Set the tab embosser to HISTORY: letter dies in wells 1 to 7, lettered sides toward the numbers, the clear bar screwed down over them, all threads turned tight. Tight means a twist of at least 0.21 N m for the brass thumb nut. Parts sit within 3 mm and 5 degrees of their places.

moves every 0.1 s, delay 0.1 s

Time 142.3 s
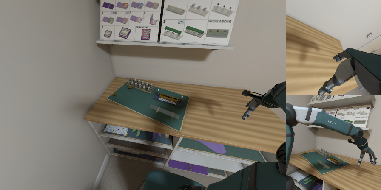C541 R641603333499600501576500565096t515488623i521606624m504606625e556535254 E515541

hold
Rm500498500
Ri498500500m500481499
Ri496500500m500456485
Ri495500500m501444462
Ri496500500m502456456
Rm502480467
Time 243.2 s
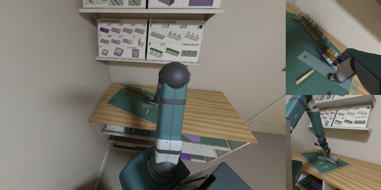C543 R527670399492600501519500598009t513529624i516562624m507544564e525545320 E470543

R517482545500501498500
R515484538
R512488530500500499500
R508494520500500499500
R505499512
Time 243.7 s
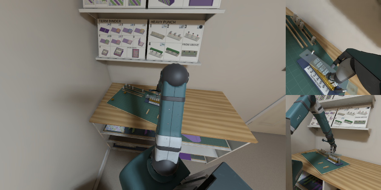C543 R534663420494600500519501598009t515529624i516562624m507545563e528550327 E470544

R503501506
hold
hold
hold
R500497501496504503500
R501495503491508506500
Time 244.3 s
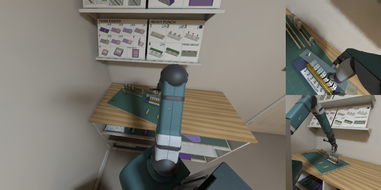C543 R535663422495600500520501598009t515529624i516562624m507545563e528551328 E470543

R502496504488510507500
R502499504488510507500t506520494i502486496
R501502503490509506500
R501504503493507504500
R501503501496504502500
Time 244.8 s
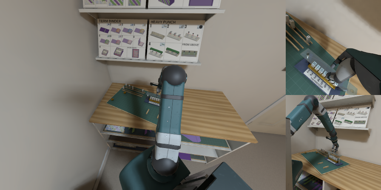C543 R535662423482597484534521592009t517530624i516563625m507545563e529554332 E470543

R500501500
Rt501519494
hold
R500500501500499500500
R500501501501496498500
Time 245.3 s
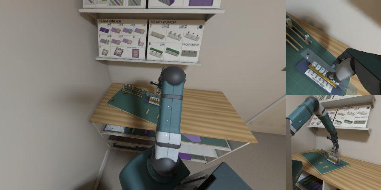C543 R535663423479596481536525590009t517530624i516564625m507545563e529555333 E470544

R499502501502494497500
R499503500
R500504500
R500505500
R500506500
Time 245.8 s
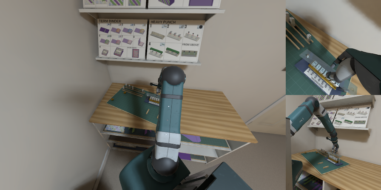C543 R535664423483597482532523592009t517530624i516563625m507545563e529555334 E470543

R500506500t499508497i501492497
R500505500t497494503i499505503m499499511
hold
Rt498496503i499504503
Rt499501501i500499501
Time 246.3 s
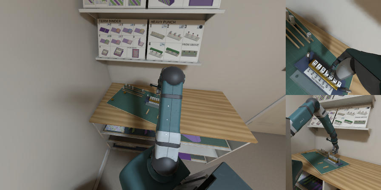C543 R535667423483597482532523592000t516539623i516557624m506543571e529556335 E470543

Rt499503501i500496501
Rt500505500i501495500
R500496500t500504500i501494500
R500490500t500507498i501491497
R500486500501500500500t501514495i502485494m501500497
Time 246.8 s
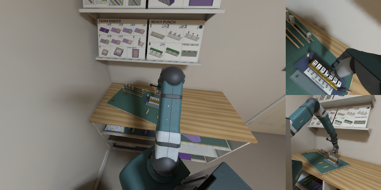C543 R535666423483597482532523592000t515541625i517554626m506544574e529556335 E470544

R500486500503499499500t501512495i502487495
R499493500503499499500t501504499i501496499m500500497
R499500501502499499500t501503499i501497499m500500497
R500503501502500500500i501497499m500500497
R500502500501500500500m500500497
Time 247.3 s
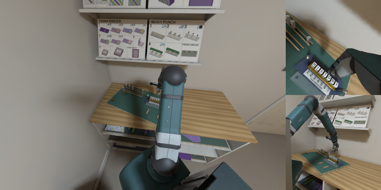C543 R535662424484598485531519593000t515542624i517553626m506544570e529554332 E470544

Rt500503498
hold
hold
R500503494504501500500t500499500i500501500m500500501
R499507485510502499500t500488501i499511501m500500504
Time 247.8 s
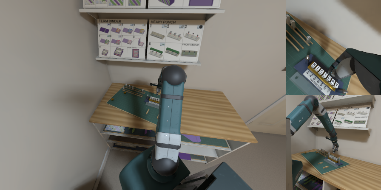C543 R535662424484598486531518593000t515541624i517553626m506544568e529554332 E470543

R499512475517502499500t500479501i498518501m500500506
R498515469521503499500t500479500i498521500m500500506
R498517467522503499500m500500502
R498518468521503500500m500500501
R499519474517503500500
